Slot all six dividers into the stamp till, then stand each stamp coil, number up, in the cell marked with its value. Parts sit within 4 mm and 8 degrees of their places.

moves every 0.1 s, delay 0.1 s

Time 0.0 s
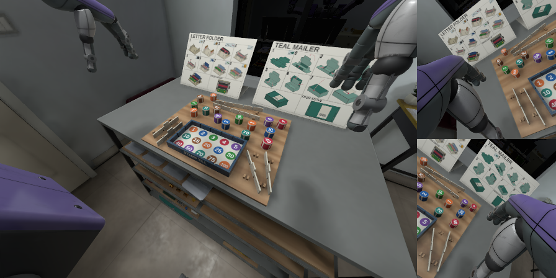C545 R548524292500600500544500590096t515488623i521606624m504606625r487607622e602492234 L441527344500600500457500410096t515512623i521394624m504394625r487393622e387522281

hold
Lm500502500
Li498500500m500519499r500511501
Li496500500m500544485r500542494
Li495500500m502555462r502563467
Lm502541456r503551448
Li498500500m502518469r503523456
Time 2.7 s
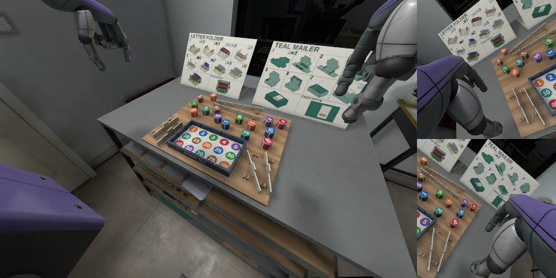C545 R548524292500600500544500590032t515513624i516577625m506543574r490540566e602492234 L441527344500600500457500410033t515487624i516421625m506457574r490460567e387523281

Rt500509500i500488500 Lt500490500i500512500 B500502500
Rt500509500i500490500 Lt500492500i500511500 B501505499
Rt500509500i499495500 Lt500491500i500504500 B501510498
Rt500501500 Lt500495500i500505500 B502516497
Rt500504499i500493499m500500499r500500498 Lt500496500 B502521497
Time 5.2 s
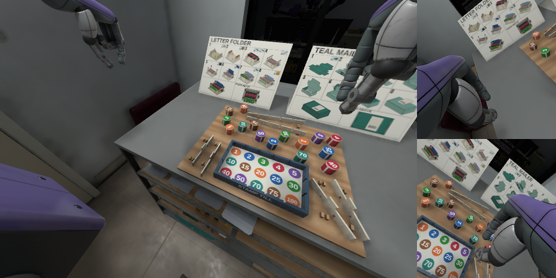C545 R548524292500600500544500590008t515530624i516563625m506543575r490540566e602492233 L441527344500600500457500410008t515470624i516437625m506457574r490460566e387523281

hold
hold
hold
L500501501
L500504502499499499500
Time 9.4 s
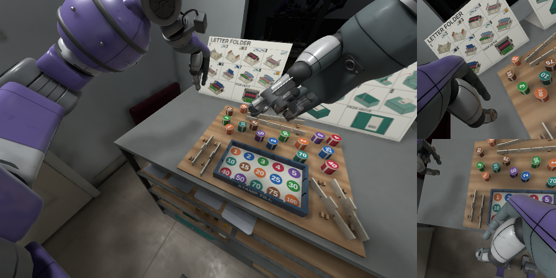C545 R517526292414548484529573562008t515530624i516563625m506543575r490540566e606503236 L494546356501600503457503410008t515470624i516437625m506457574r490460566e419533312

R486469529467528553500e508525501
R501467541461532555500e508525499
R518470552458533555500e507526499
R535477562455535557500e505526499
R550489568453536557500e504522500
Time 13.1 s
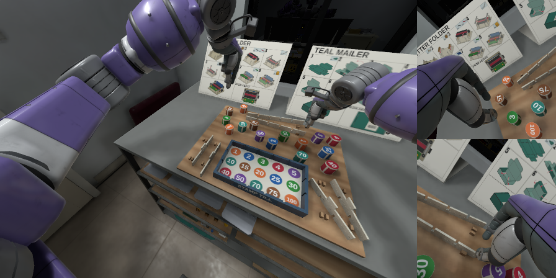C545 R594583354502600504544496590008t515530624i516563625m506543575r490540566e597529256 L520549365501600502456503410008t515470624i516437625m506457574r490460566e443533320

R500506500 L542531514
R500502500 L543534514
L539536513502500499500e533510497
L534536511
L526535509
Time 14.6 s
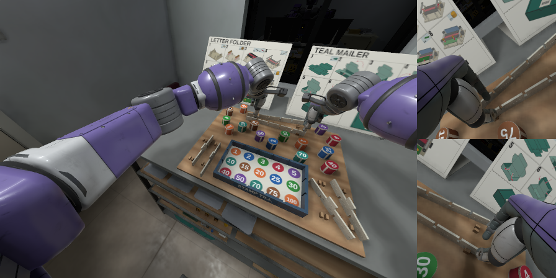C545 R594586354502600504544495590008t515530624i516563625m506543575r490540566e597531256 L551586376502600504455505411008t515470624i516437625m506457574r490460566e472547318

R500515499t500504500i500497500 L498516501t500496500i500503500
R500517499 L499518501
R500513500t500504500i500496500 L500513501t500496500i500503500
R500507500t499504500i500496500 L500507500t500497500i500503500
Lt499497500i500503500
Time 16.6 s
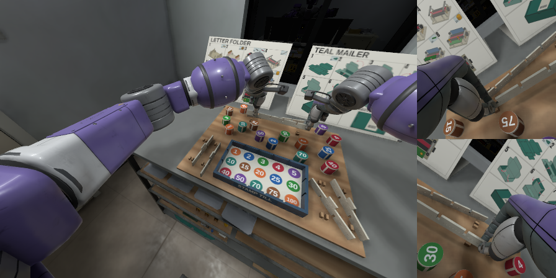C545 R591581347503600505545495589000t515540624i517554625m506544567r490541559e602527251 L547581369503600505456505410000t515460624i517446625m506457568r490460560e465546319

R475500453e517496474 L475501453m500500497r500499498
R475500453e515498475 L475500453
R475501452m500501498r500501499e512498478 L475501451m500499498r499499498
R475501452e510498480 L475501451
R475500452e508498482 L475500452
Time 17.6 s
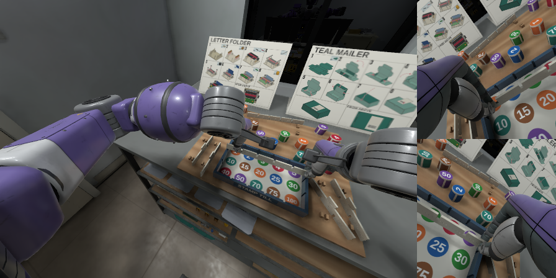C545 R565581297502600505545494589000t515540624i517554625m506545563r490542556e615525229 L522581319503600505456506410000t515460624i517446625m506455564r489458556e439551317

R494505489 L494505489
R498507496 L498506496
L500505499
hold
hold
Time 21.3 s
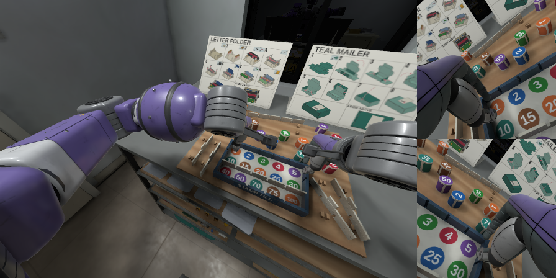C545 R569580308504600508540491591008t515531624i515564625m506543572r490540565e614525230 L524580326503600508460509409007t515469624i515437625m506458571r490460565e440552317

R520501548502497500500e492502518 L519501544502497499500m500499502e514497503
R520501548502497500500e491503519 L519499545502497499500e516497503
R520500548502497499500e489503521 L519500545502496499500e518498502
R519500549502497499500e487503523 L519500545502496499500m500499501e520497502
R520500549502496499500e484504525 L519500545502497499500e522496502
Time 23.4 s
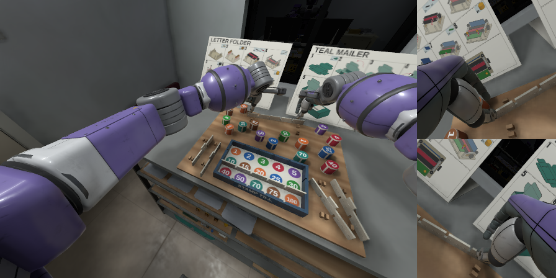C545 R595586374504599515525484595008t515531624i515564625m506543574r490540566e580536269 L548586386504599515475515404008t515469624i515437625m507457574r490460566e475547317

R501517499t500504500i500495500 L500517500t500496500i500505500
R500514500t500506500i501493500 L500515500t500496500i501505500
R500509500i501494500 L500509500i501505500
Rt500505500i501494500 Lt500496500i501506500
Rt500505500i501494499 Lt500496500
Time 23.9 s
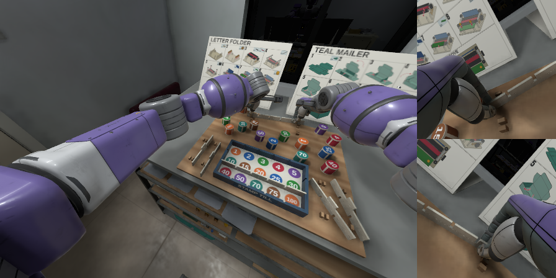C545 R595593373504599515524484596000t515537625i516556626m506543574r490540566e579540269 L548592386504599515475515404000t515464624i516445626m507457574r490460566e475550316

Rt500502499i500497499 Lt500499500i500502499
Rt501506497i501493497m500500499r500500499 Lt501496499i501506498
Rt501511496i502489496m500500497r500500497 Lt501492497i501509496m500500497r500500497
Rt501513496i502488496 Lt501487495i501510496
R500493500t501512496i502489496m500500497r500500497 L500494500t501486495i501508497m500500497r500500497
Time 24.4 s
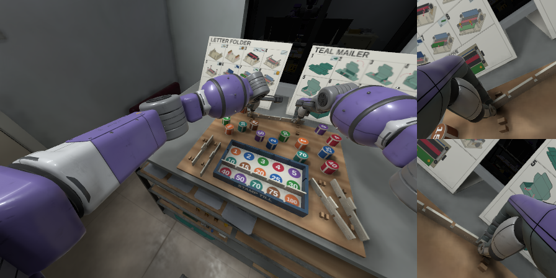C545 R595593373504599515524484596000t515539624i516553625m506543573r490540565e579540269 L548592386504599515475516404000t515464625i517450625m507457573r490460565e475550316

R500484500m500500497r500500497 L500485499t501487496i501507497m500500497r500500497
R499476498m500500497 L499476498m500500497
R497474495m500500497r500500497 L497473496500501500500m500500497r500500497e493486505
R493480486499502500500 L494480488500502500500
R488491474499503500500m500500497r500501497e534483474 L489491479500503500500i501506497m500500497r500499497
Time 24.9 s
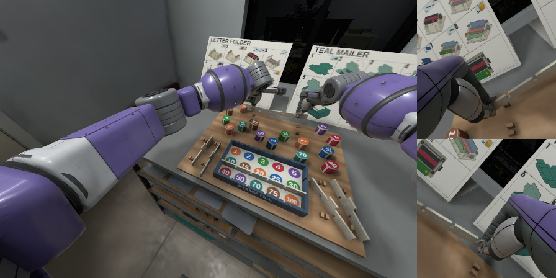C545 R595584373504599516525484596000t515539624i517553626m506544568r490540560e583535267 L548584385504599515475516404000t515464625i517450625m507457568r490460560e473546317

R483498463500503501500e538484468 L484498469500504500500
R478499453500503501500m500500497r500501498e537485464 L479499460500504500500
R475500448499504500500e531489465 L477501456499504500500m500499498r500499498
R475500448499504500500e524492470 L476500455499504500500
R475501449499504501500m500501499r500501499e520494472 L476501455499504501500
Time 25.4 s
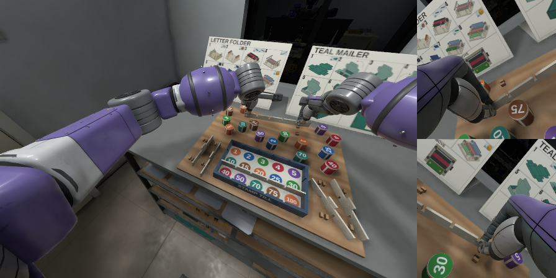C545 R585581352505599515531484594000t515539624i517553626m507544564r490542557e602527251 L539581367506599516469517406000t515464625i517450625m507456565r490459557e455549319

R475500448499504501500 L476501455499504501500m500499498r499499499
R475501449499504500500 L477501456499504501500
R475500448499504500500e510498481 L477500455499504500500e474502495
R476500450499503500500e508497485 L477500456499504500500e477499495
R476500450499503500500e506498489 L477501456499504501500e479500495
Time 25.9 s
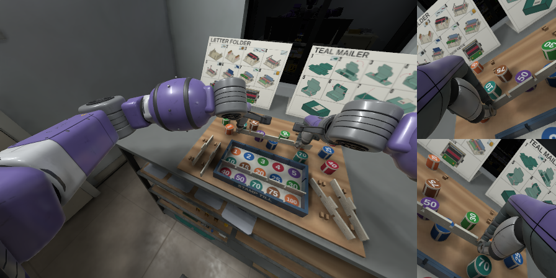C545 R572581324506599515538484591000t515539624i517553626m507545563r490543556e611526238 L527581343507599515462517409000t515464625i517450625m507455562r489457555e440552317

R480502458498504500500e503500494 L481502464499503501500e484501496
R485503469498504500500e501501499 L487502475500503501500
R491505482 L492505486
R496507493 L496507495499501500500
R500506499 L499506500
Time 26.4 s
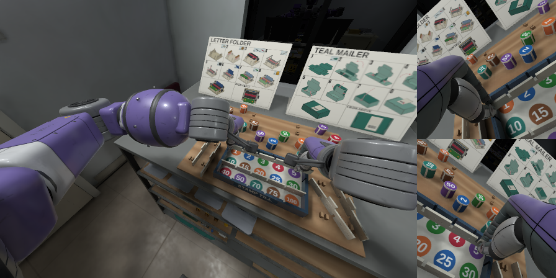C545 R563582304507599515543484589000t516539624i517553626m507545563r490543556e612526235 L519582326507599515456517412000t516464625i517450625m507455562r489457555e432552314

hold
hold
R501501501499500501500 L501500502499500501500
R502503502495501503500 L502501504496501504500
R502505503491502505500 L503501507492502506500
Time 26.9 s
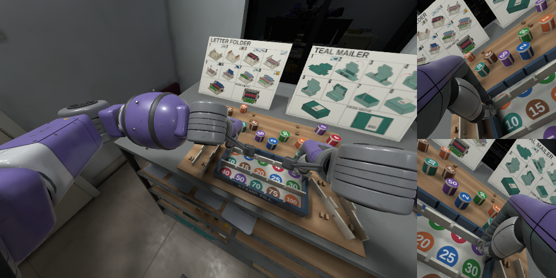C545 R562583304506599514543485589000t516539624i517553626m507545563r490543556e612527235 L519584325507599513456515412000t516464625i517450625m507455562r489457555e431553314

R502504503492502505500 L503502506493502505500
R501503502496501503500 L501503503496501503500
R500504500 L500503502
R500504500 L500503501
R501504501 L500504501
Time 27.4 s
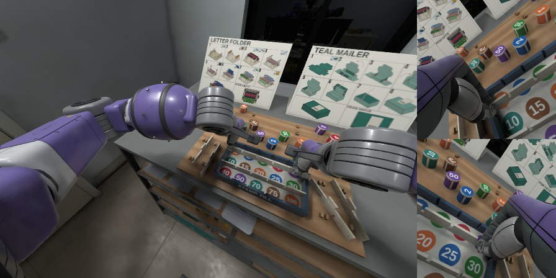C545 R563585304500600504546496589000t516539624i517553626m507545563r490543556e612527236 L519585327500600504453504412000t516464625i517450625m507455562r489457555e434552315

R501504501 L500504501t500486495i501505498
hold
hold
hold
R500506501 L500506501
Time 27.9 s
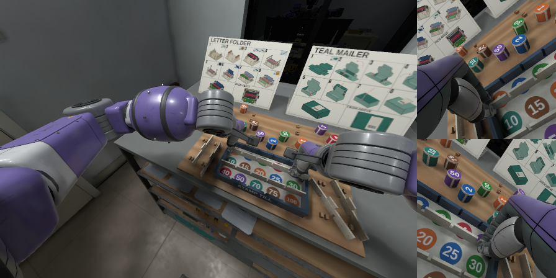C545 R563587304500600504546496589000t516539624i517553626m507545563r490543556e612528236 L519586327500600504453504412000t516464624i517450625m507455562r489457555e434552315

R500512500 L500512501
R501512500 L500512501
R501508500e498502502 L500508501
R501504500e498499502
hold
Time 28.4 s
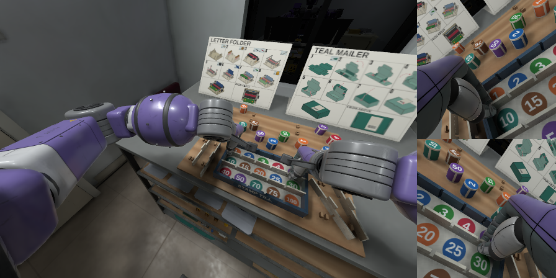C545 R563591304500600504546496589000t516539624i517553626m507545563r490543556e612530236 L519591327500600504453504412000t516464624i517450625m507455562r489457555e433555314

hold
L500500501
Rt500508497i501492497 Lt500489497i501504499
R500502501t500503499i500497499 L500501501t500496499i500501500
Rt500499500i500501500 Lt500501500i500499500
Rt500499500i500502500 L500501501t500501500
R501500500t500498500i500502500 L500500501t500502500i500498501
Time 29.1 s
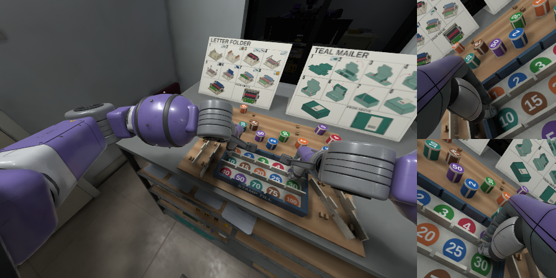C545 R563592304500600504546496589000t515538624i517554626m507545563r490543556e612530237 L519591327500600504453504412000t516465625i517449625m507455562r489457555e433555314

R500492500t500498500i500502500 L500496500t500502500i499496501
R500483500t500495500i499506500m500500502r500499502 L500490500t500504499i499491501m500501502r500501502
R500478500t500490500i499511500m500499505r500499505 L500484500t500510499i497480501m500501506r500501505
R501477499500499500500t500485500i499516500m500499504r500498506 L500481499t500514499i498480500m500500507r501502508
R504483495500494500500t500487500i499514500m500498505r500498506 L499482499t499515500i498479499m500500506r501502506
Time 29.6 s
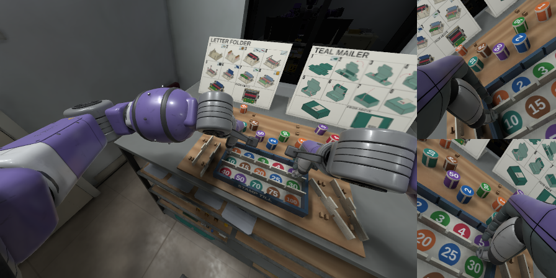C545 R563584304500600504546496589009t515530624i516563626m507544567r490541559e612527236 L519586327500600504453504412012t516473624i515438627m507456566r489458559e433553315

R508492490500488500500i499509500m500498504r500499505 L497485499t500509500i500490498m500499504r500501505
R513497483500484500500m500500506e513497464 L490492497500499500500t500503500i500496499m500500502r500500503e490491500
R518499478500483499500r500500502 L483497494t500498500m500501504e484495496
R519500476500483499500r500500501 L476500492500499499500t500497500e476497492
R520500475500482500500 L472500491
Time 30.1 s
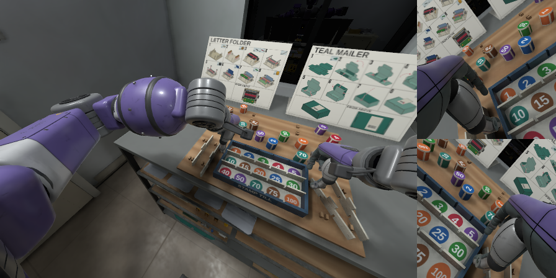C545 R570581296500600504522496597025t515519624i515574626m507543574r490540565e618525220 L514581325501600504454504411028t515483624i515425625m507456573r490460565e430549315

R520500475500482500500 L474500491499499500500
R518500478500483500500 L480501493499499500500
R515503483500485500500 L487505496
R510505489500488499500 L493507498
R504508495499493499500 L498507500
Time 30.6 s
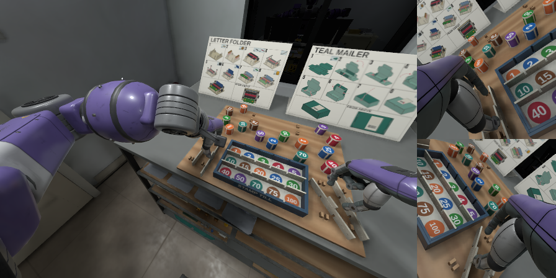C545 R579581285499600505492495600025t515519624i515575626m507543574r490540566e620528195 L503582321502600504455504411026t515481624i515425625m507457574r490460566e418548309

R501509499 L499507500
R500506500 L500505500
hold
hold
hold
L499506500t500496500i500504500
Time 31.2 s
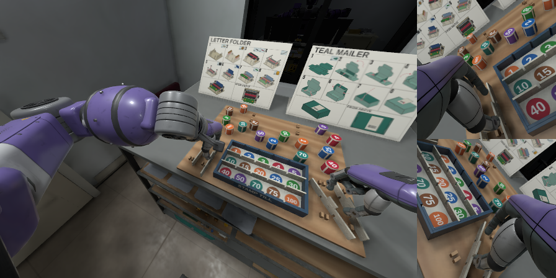C545 R579584284500600504488496599025t515519624i515575626m507543574r490540566e620529193 L503584321501600504455504411026t515481624i515425625m507457574r490460566e417549309

L499511500
L499512499i500504500
L500510500t499497500i500504500
Lt499497500i500504500
Lt500497500i500504500
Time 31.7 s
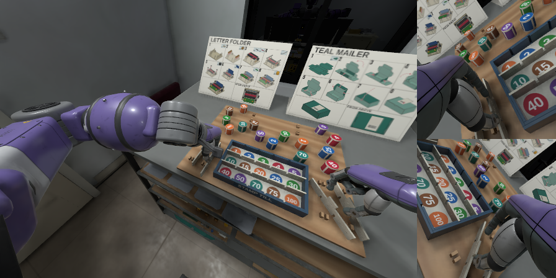C545 R579584284500600504488496599025t515519624i515575626m507543574r490540566e620529193 L503589321501600504455504411020t515477624i515429625m507457574r490460566e416551307

L500501500t500496500i500504500
Lt500496500i500499500
hold
Lt500496500
L500500500t500499500i500504500
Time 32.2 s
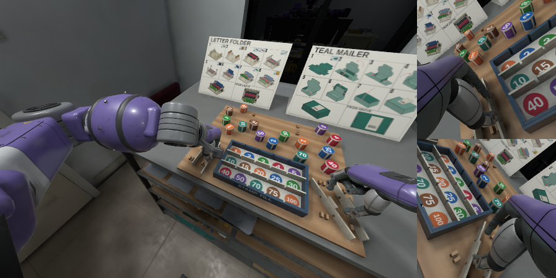C545 R579584284500600504488496599025t515519624i515575626m507543574r490540566e620529193 L503589321501600503455504411014t515472624i515430625m507456574r490460566e416551308

L500493500t501495499i501509499m500500498r500500499
L501484500t501491497i502513497m500500497r500500497
L502476500t501490497m500500497
L505472499t501488497i501511497m500500497r500500497
L516477496m500500497r500500497e523493513
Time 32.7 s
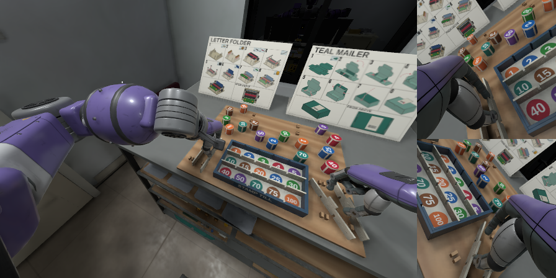C545 R579584284500600504488496599025t515519624i515575626m507543574r490540566e620529193 L504580321502600504455504411012t515472624i516434625m507456571r490459562e418548310

L528487494500499500500m500500497e536498517
L538495492m500500497r500500497e546503518
L542499491
L534502492m500500497r500499497
L523505494
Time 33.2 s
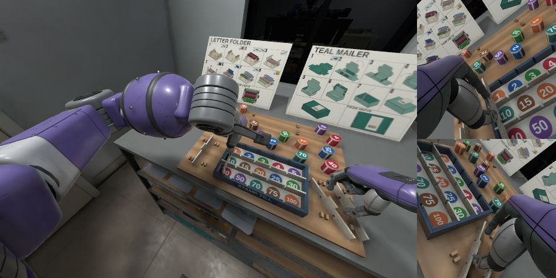C545 R579584284500600504488496599025t515519624i515575626m507543574r490540566e620529193 L520576317501600503456504410012t515472624i515434625m507456567r490459559e437548317

L510508498m500500497r500499498
L502509499
L500506500
Lm500499499r500499499
L500501500
